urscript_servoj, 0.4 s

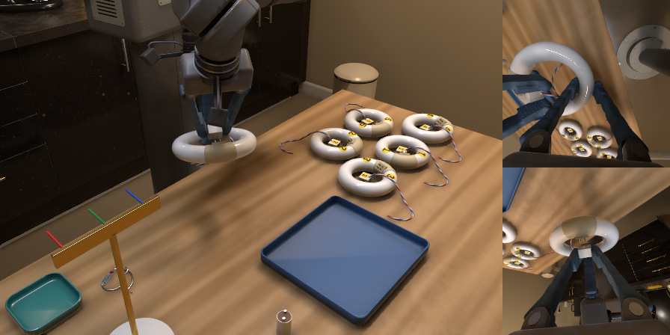R joints 127 -18 143 106 22 90 140, 407 -275 182, -36 31 -88, -65 -76 0, 22. L joints 82 -13 -90 93 104 -105 9, 360 -235 128, 16 -13 -98, -74 64 -21, 27. Camera 869 -795 557, -49 67 -55, 81 59 -1
servoj([2.2197, -0.3168, 2.4972, 1.8539, 0.3828, 1.5792, 2.4356]) # right
rq_move(209) # right
servoj([1.4272, -0.2321, -1.5792, 1.6300, 1.8218, -1.8397, 0.1646]) # left
rq_move(199) # left

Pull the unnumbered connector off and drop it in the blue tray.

servoj([2.2642, -0.2788, 2.4746, 1.7658, 0.2626, 1.6881, 2.4484]) # right
rq_move(255) # right
servoj([1.4138, -0.2405, -1.6486, 1.5853, 1.8491, -1.8195, 0.3679]) # left
rq_move(255) # left
